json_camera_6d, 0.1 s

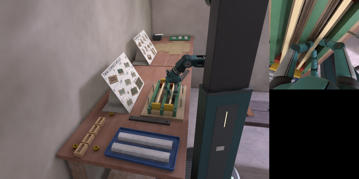R 247 26 1264, 2 88 48, 96 12 -24, 23, tips 0 -11 153, 21 12 152, -21 12 152. Base. Camera 701, -8 -88 -47
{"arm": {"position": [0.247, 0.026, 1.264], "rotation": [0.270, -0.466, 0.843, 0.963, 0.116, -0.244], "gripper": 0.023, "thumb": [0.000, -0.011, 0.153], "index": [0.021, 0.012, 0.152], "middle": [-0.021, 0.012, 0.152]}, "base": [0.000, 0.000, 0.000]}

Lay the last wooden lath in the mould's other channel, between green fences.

{"arm": {"position": [0.246, 0.027, 1.264], "rotation": [0.269, -0.466, 0.843, 0.963, 0.115, -0.244], "gripper": 0.022, "thumb": [0.000, -0.019, 0.153], "index": [0.030, 0.017, 0.152], "middle": [-0.030, 0.017, 0.152]}, "base": [0.000, 0.000, 0.000]}
